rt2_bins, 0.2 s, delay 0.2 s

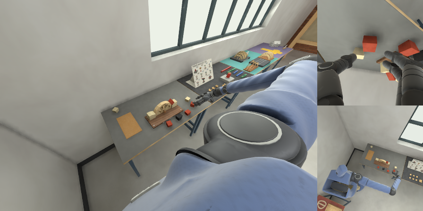R 502 -927 73, 62 23 -75, -35 94 0, 74, tips 0 -49 176, 15 48 178, -15 48 178. Base. Head -40 45. Camera 114 -65 874, 54 -45 -72, -64 -76 0

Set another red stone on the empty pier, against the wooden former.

0 131 127 115 128 128 126 145 128 132 128 128 124 128 128 124 128 128 128 128 128 128
